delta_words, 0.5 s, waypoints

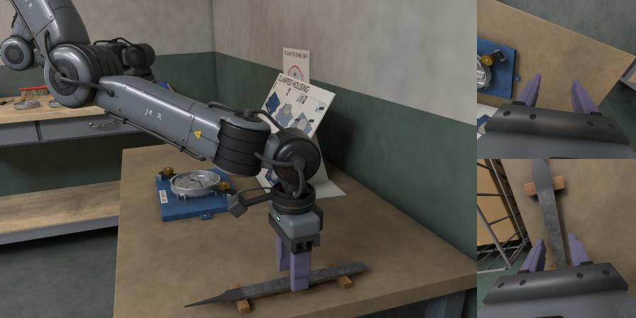R 73 398 540, 0 100 0, -28 0 96, 45. L -293 290 1169, 0 100 0, -39 0 92, 60. Base. Camera 431, -2 34 94, 100 5 0

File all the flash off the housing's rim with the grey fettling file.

R left 1 down 9 tipaway 0 close 40 L right 0
